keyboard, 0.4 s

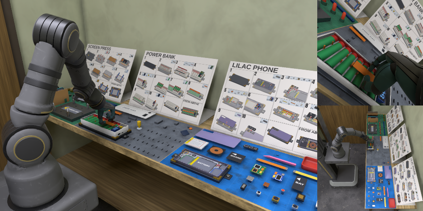R -220 460 968, -5 100 5, 64 0 77, 6, tips 15 25 91, 15 51 93, 5 37 55. Base. Camera 494, -1 37 93, 100 2 0

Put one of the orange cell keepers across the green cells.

> f5 x6
